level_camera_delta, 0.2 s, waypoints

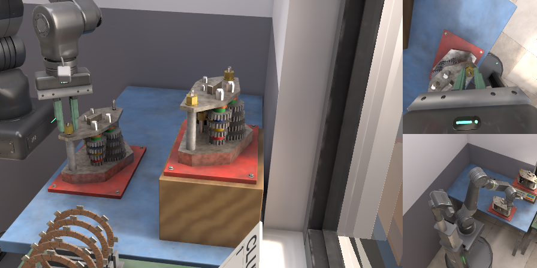R -282 416 890, 0 100 0, -91 0 -42, 18. Base. Camera 566, 1 44 90, 100 -3 0

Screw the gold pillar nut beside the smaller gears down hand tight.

R500500499500556500490 B500500500
